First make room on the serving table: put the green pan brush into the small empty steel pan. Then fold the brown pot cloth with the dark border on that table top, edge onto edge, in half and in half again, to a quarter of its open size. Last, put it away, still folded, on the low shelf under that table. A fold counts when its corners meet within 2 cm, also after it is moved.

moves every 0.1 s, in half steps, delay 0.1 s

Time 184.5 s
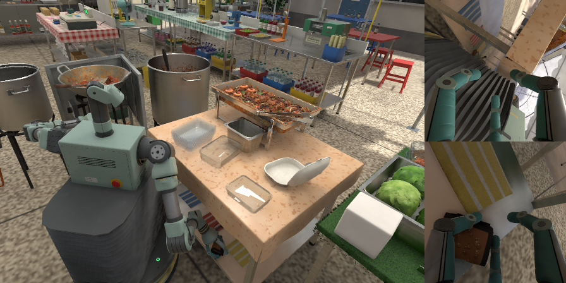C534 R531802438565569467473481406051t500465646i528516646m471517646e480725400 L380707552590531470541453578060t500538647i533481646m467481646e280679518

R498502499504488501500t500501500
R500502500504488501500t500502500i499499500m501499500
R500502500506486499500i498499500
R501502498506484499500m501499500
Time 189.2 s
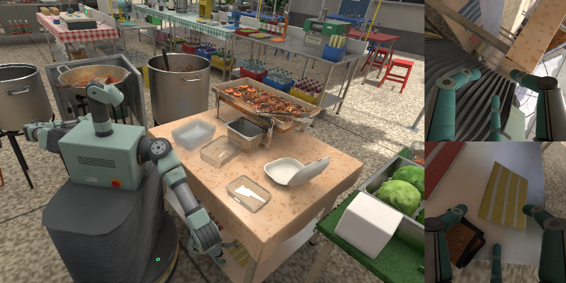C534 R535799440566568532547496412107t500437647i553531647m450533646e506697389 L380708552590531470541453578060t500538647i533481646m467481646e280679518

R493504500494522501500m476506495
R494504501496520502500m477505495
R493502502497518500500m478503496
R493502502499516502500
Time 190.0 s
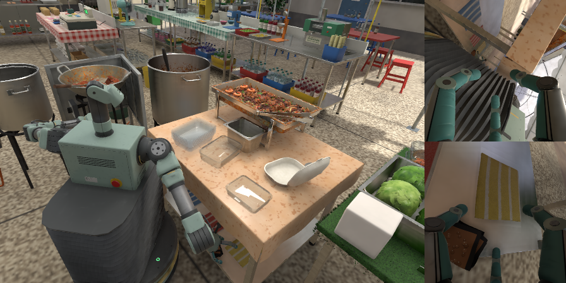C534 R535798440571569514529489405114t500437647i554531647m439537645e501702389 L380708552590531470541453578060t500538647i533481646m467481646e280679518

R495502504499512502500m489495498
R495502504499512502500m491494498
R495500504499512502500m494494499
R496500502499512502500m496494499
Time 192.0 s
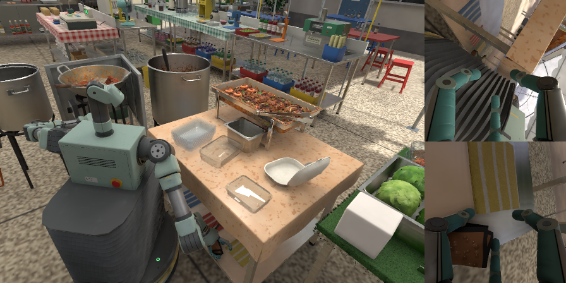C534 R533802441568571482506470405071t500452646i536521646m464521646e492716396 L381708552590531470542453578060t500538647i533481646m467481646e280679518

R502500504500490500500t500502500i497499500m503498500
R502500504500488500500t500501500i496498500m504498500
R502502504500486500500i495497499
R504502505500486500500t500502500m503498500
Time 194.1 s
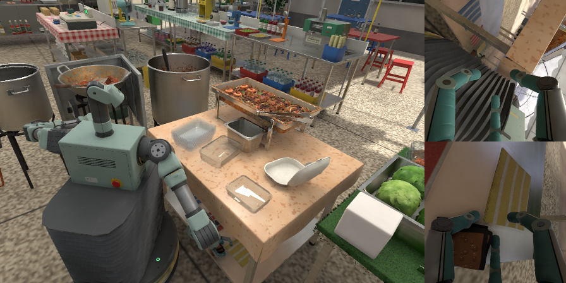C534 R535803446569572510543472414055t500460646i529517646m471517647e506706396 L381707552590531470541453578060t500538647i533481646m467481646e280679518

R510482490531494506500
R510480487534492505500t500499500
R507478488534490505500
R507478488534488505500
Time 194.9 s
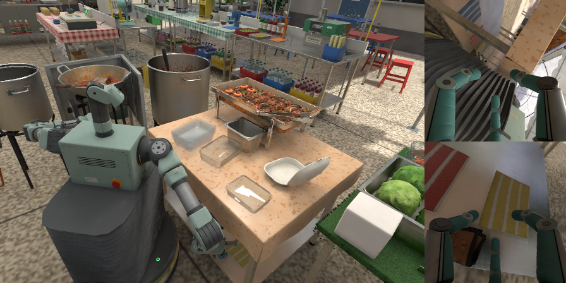C534 R538796443561566543552507415067t500458646i536521646m464521647e508694388 L381707552590531470541453578060t500538647i533481646m467481646e280679518

R503486492520492503500
R502490494516494502500
hold
R500496497
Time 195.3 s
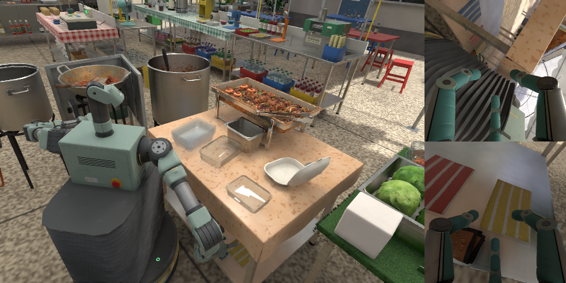C534 R538794442557561555557519420067t500458646i536521646m464521647e507692386 L381707552590531470541453578060t500538647i533481646m467481646e280679518

hold
hold
R491494496t500496500i504502500m496502500
R478490489t500487500i511507500m489506500
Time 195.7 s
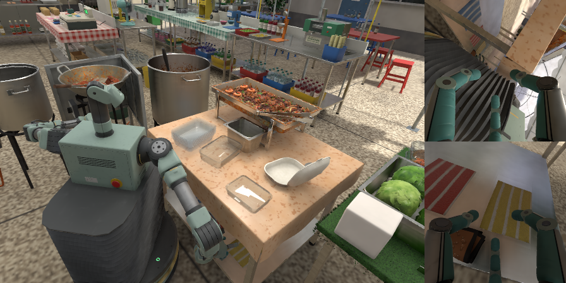C534 R538794442556560557557521421067t500458646i536521646m464521647e507692386 L381707552590531470541453578060t500538647i533481646m467481646e280679518

R463484482t500479500i518511500m482510500
R451480475
R439478471e494480485
R431474465i504502500e519478502
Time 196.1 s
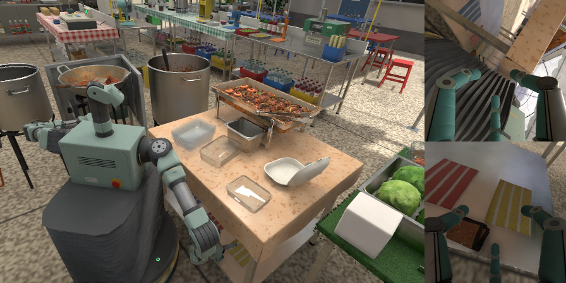C534 R532791439556560556557521421106t500438647i552531646m448530647e504690383 L381707552590531470541453578060t500538647i533481646m467481646e280679518

R428472463e533482515
R427472460e528486513
R434474465e514494508
R442478471e504496501
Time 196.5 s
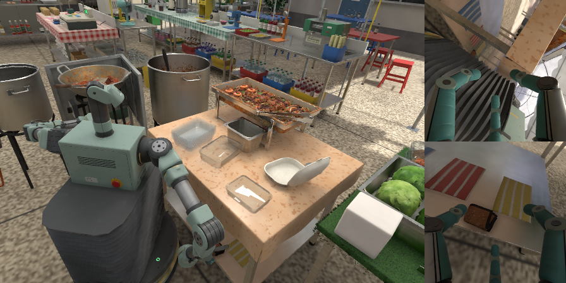C534 R519787433556560556557521421110t500437646i555532646m446531647e508687384 L381707552590531470541453578060t500538647i533481646m467481646e280679518

R456484479e500500500
R469488484e498500499
R483492489
hold
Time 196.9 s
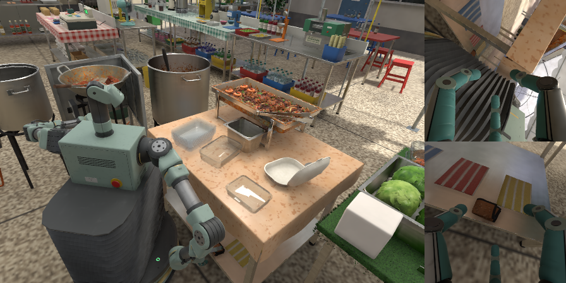C534 R512784429556560556557521421110t500437646i555532646m446531647e508686384 L381707552590531470541453578060t500538647i533481646m467481646e280679518

hold
R500500500
hold
hold
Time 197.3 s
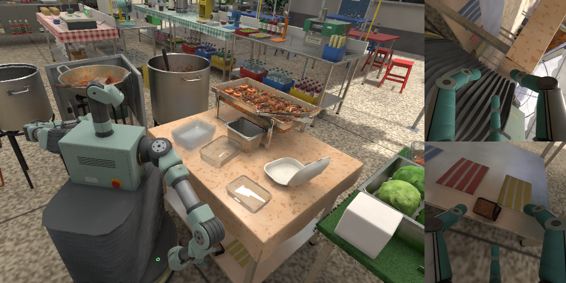C534 R511784429556560556557521421110t500437646i555532646m446531647e508686384 L381707552590531470541453578060t500538647i533481646m467481646e280679518

hold
hold
hold
hold
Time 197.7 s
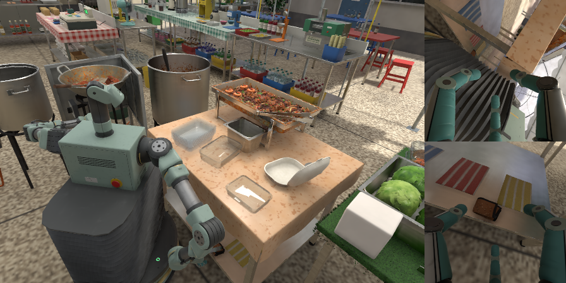C534 R511784429556560556557521421110t500437646i555532646m446531647e508686384 L381707552590531470541453578060t500538647i533481646m467481646e280679518

done
